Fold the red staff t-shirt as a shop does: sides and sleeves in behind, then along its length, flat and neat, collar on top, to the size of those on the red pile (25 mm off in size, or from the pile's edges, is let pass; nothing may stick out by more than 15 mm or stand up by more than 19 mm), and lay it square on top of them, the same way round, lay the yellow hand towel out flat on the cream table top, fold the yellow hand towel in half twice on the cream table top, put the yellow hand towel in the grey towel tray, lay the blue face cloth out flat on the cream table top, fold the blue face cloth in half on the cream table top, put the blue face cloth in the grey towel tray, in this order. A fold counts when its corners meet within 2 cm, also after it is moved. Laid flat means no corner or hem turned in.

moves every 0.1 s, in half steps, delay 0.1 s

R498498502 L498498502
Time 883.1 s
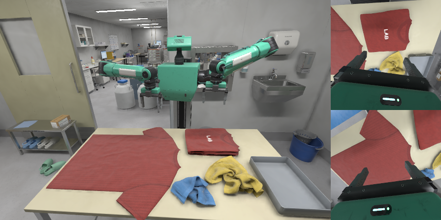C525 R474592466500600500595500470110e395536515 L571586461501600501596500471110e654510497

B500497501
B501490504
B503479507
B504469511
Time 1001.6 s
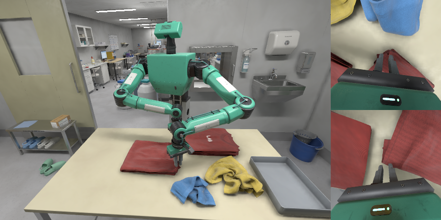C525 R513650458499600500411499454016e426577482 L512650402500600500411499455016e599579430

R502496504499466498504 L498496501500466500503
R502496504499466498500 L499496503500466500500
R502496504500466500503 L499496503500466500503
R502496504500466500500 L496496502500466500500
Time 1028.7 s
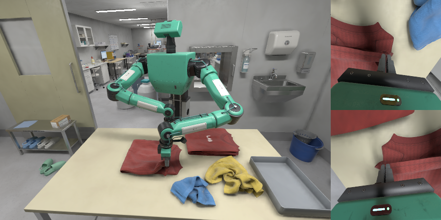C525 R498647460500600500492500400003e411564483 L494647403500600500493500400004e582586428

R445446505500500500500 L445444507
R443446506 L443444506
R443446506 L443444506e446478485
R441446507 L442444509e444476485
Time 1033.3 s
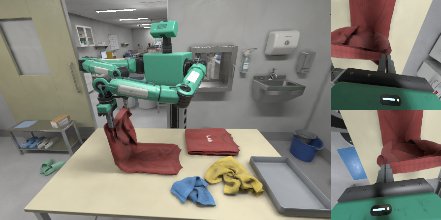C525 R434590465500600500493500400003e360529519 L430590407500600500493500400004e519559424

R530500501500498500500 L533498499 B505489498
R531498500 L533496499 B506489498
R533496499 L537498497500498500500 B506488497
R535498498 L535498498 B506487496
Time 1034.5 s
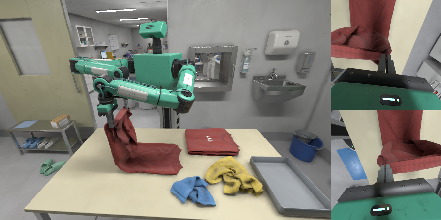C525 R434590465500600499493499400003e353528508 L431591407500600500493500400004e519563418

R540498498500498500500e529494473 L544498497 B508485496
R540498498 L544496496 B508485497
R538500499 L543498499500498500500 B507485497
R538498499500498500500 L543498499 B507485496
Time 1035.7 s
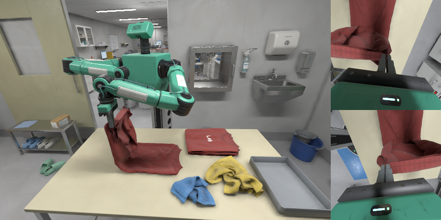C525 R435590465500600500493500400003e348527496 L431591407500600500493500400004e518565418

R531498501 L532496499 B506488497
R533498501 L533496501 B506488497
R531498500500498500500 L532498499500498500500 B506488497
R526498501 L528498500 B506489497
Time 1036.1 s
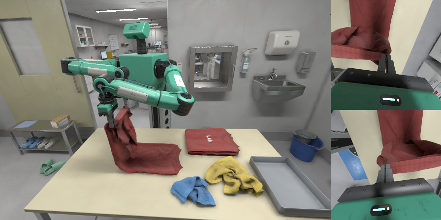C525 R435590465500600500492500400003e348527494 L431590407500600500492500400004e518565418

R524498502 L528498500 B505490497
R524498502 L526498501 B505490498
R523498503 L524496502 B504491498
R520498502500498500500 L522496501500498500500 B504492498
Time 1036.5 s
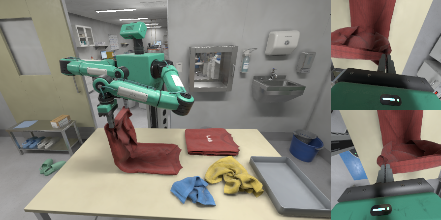C525 R434590465500600500492500400003e347527493 L431591407500600500492500400004e518566419

R519498500 L522498501 B504493498
R517498501 L519498500 B504493499
R513498502 L514498500 B503494499
R511498503 L513498502 B502495499
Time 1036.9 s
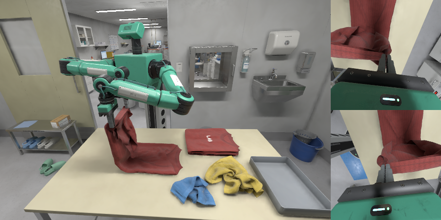C525 R435590465500600500493500400003e347527492 L431591407500600500493500400004e518565420

R512498504 L511496503e513492502 B502496498
R509498504 L509496504 B502496499
R506498501 L507498503 B501497499
R502500503 L504500502 B501498500
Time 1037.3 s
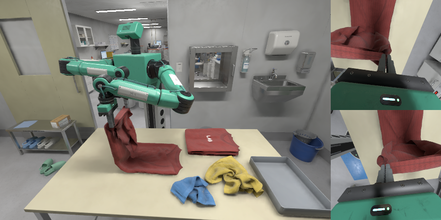C525 R435590465500600500493500400003e346527491 L431590407500600500492500400004e518564420

R502498503
L501496502498498501500
R499498503
hold
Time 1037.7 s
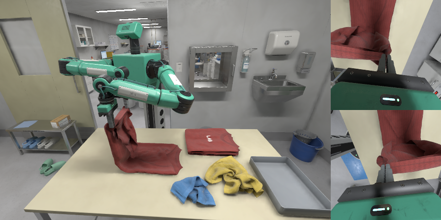C525 R434590465500600500492500400003e346527491 L431591407500600500493500400004e518564421

hold
hold
hold
hold
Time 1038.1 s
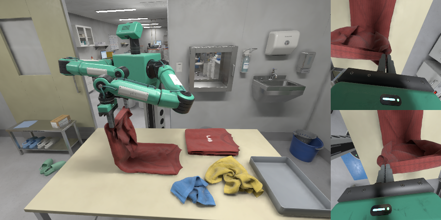C525 R434590465500600500492500400003e346527491 L431591407500600500493500400004e518564421

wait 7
R495502503 L495500503
R489506505 L489506505e495490496
R480514506501500497500 L480514506e489482493
R471520506500500496500 L470518505e483482492
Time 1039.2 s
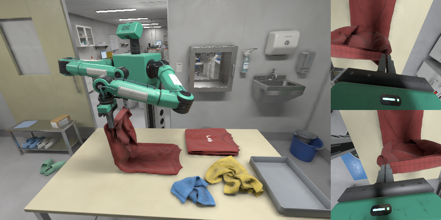C525 R433591465501600500492500400003e344528492 L430592407500600500493500400004e517562420

R460530508499500494500 L459528507e473488491
R453536508499500494500 L455534507e462504493
R451538509499500494500 L451538509e456514494
R453536508500500493500 L450536507
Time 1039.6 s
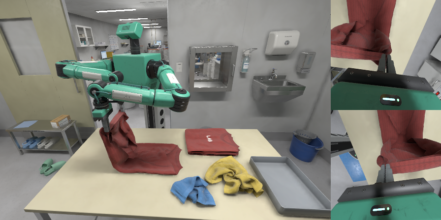C525 R425597466505600499492500400003e336532496 L422598408500600500493500400004e512561419

R451538509 L451538509
R451538509500500496500 L451538509
R450538507499500494500 L450538507
R450538507500500493500 L450538507
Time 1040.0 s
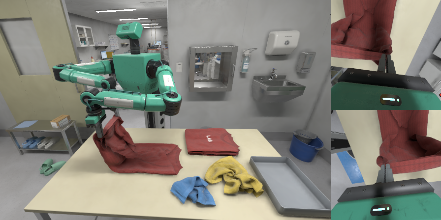C525 R415606467509600499493500400003e326539502 L411607409500600500493500400004e503565418

R450540507499500494500 L450538507
R451540509499500494500 L452538506
R453538508499500494500 L453538508
R453538508501500494500 L453538508499502498500
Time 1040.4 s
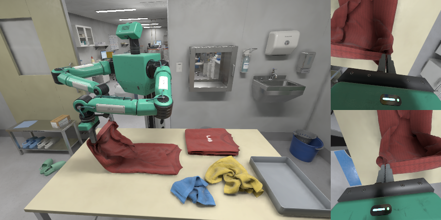C525 R404615468514599499493500400003e316545511 L400616410500600500493500400004e493570419

R452540506501500494500 L453538508
R452540506499500494500 L453540508
R453540508499500494500 L453540508
R456540509499500494500 L453540508
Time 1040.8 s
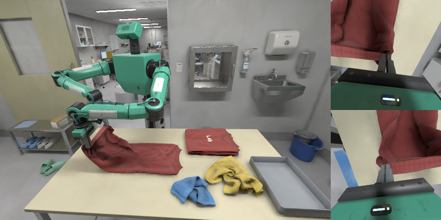C525 R393624469519598499493500400003e308551521 L390625412501600500492500400004e482574421

R455540507499500494500 L454540505
R455542507500500493500 L454540505
R457540506500500493500e479518539 L455540507
R457540506499500494500e483518537 L457540506
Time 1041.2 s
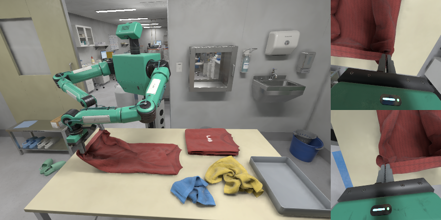C525 R381635470525597498493500400003e301558532 L378636413501600500492500400004e469579425

R454540505499500494500e484522538 L457540506
R455542507500500493500e488522534 L455540507
R455540507500500493500 L455540507
R455540507499502494500 L455538507
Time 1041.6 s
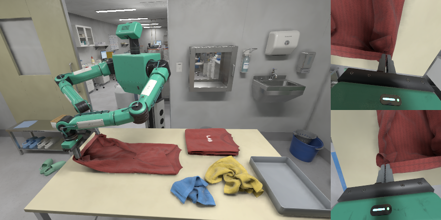C525 R371645471530595498493500400003e298562540 L368645414501600500492500400004e457581430

R454538505499502494500 L455536507
R454538505500500493500 L452536506
R454534505499500491500 L454534505
R455532507498500489500 L455532507
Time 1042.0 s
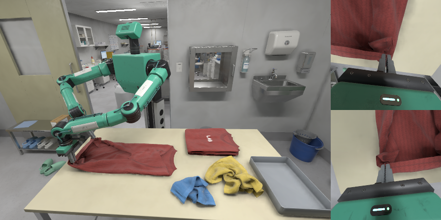C525 R361652472534594497492500400003e297566546 L358653415501600500492500400004e448583436

R461526506499500491500 L461526506
R470520505500500493500 L470518505
R480514503500500496500 L480512503
R489508502 L489506502
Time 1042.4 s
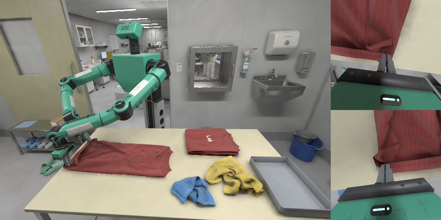C525 R352659474541591497492500400003e296570552 L349659416501600500492500400004e435583444

R496502500500500500500
L501498502
hold
hold
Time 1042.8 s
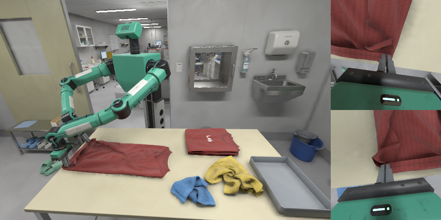C525 R350660474542591497492500400003e296570553 L347661416501600500492500400004e433583447

hold
R501498502500500500523 L503496501501500502521
R498496501501500502525 L502492499501498502523
R494486499500500507500 L502482499
R492474498500500512500 L502472503
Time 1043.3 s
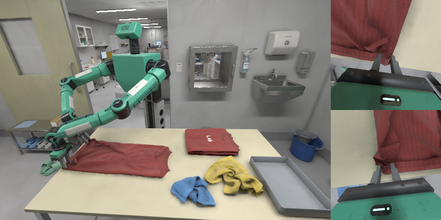C525 R350660474541591497492500400028e295570553 L347660416500600500493500400027e433583446

R491468501501500513500 L503466505
R492466503500498512500 L505464504500500500503
R494466501500498512500 L505466504
R496470500503500512503 L504470507
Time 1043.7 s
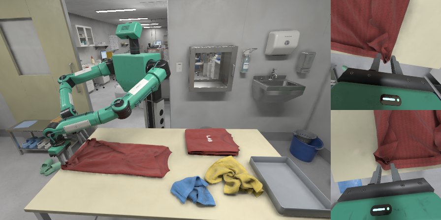C525 R347653474533594497493500400028e294565553 L347653416500600500493500400030e435581444

R499476498501502513500 L504474507
R502482499501500513500 L508480505
R507486500501500513500e503482479 L508484505
R509486499500500514500e504480476 L509484506500502500503
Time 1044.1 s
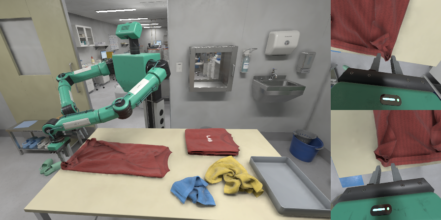C525 R347648473524597499492500400031e294561551 L347648417500600500493500400030e437580441

R511484498500500514500 L511484507
R513484499501500513503 L514486508
R517484497501500513500 L514486508
R518486496501500513504 L514486510
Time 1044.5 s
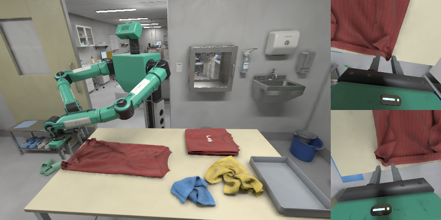C525 R349645473513599499492500400034e295557546 L349645419500600500492500400033e440580439

R517486497501500513500 L516486511
R520486497501500513500 L515486509500498500503
R520488497500500512500 L513486509
R517490497501498509500 L511490507
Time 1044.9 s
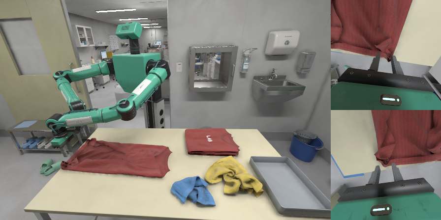C525 R353643472503600500492500400035e297555540 L352642421500600500493500400036e443580437

R509492499501500506500 L510494505
hold
hold
hold
hold
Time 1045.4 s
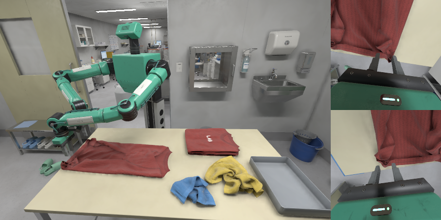C525 R354642471500600500492500400035e298554537 L353642422500600500493500400036e445580436

hold
L512496500
L523496500500502500509
L545494500e541502479
L564492500501500502519e562504471
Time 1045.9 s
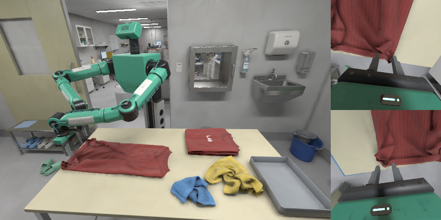C525 R354642471500600500492500400035e298554537 L355641421500600500493500400037e448581435

L579492498
L589492499500500500511
L597494501
L597494501500500500511
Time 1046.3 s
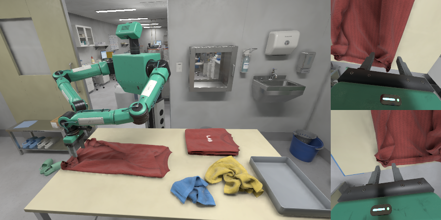C525 R354642471500600500492500400035e298554537 L371640421499600500493500400067e464582428

L595496502
L595496502502500499512
L595496502e588494490
L595498502500500500511e588490494
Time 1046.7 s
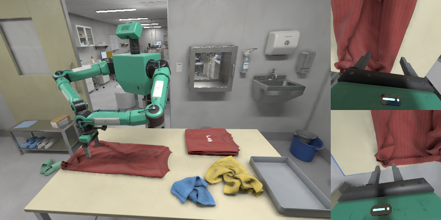C525 R354642471500600500492500400035e298554537 L395639421499600500493500400090e491583424

L595498502
L594498503502500499504
L595500504
L595500504
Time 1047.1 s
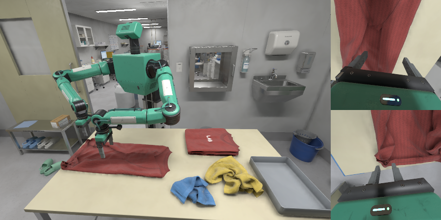C525 R354642471500600500492500400035e298554537 L416639421499600500493500400105e512581425

L593502505
L593502505
L594504507
L594504507
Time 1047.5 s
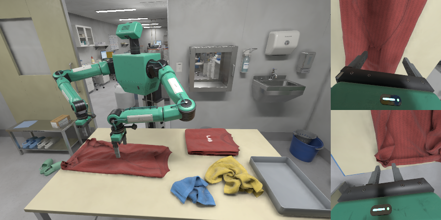C525 R354642471500600500492500400035e298554537 L434640422499600500492500400105e527578428

L594506507
L592508508
L594508510
L592510508
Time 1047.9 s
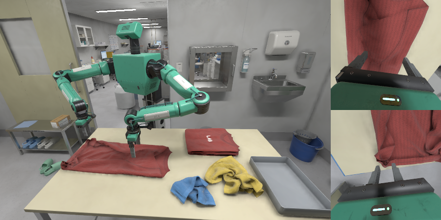C525 R354642471500600500492500400035e298554537 L455641423499600500493500400105e546571435

L592512508
L594514510
L592518508
L588524509
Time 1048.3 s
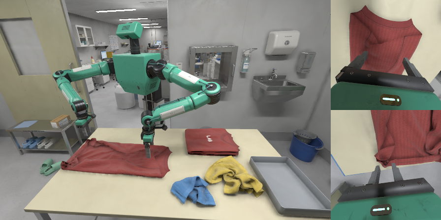C525 R354642471500600500492500400035e298554537 L478645425499600501492501400105e565558447

L568534507
R499500503 L547542504
L525536503
L508524502
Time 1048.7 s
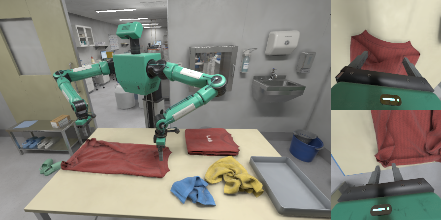C525 R354642471500600500492500400035e298554537 L491653426499600501492501400105e569554452

L499510503
hold
hold
hold
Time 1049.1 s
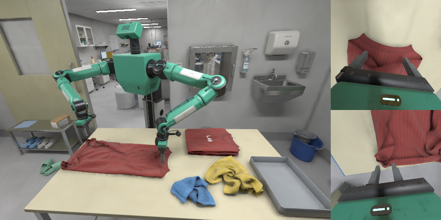C525 R354642471500600500492500400035e298554537 L492655426500600501493501400105e569555451

hold
L497498502
hold
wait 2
L495506503498500501500
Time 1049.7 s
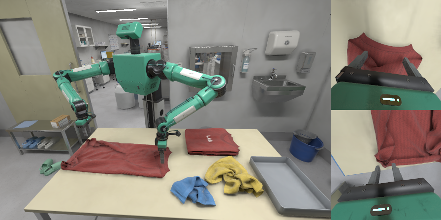C525 R354642471500600500492500400035e298554537 L491655426500600501493501400105e569555451

L490516504
L490522504497500499500
L489522502
L489520502
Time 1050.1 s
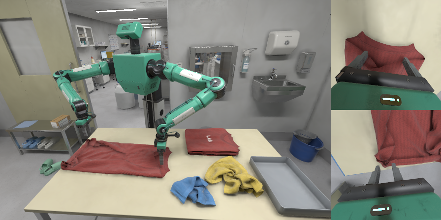C525 R354642471500600500492500400035e298554537 L490659426499600500493500400105e568558450

L489518502e484512486
L494510501e489506490
hold
L500498504
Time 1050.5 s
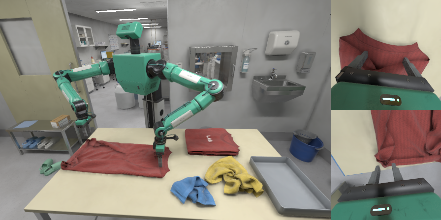C525 R354642471500600500492500400035e298554537 L488663426499600499493499400105e565560448

hold
hold
L499500503
hold
L499502503
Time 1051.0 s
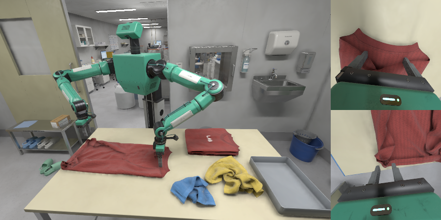C525 R354642471500600500492500400035e298554537 L488663426499600499493499400105e565561449

hold
L499502503
hold
L499500503
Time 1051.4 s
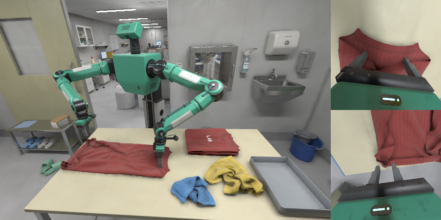C525 R354642471500600500492500400035e298554537 L488664426499600499493499400105e565561448

hold
L499502503
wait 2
L501500502
hold
L504500502
L510502505
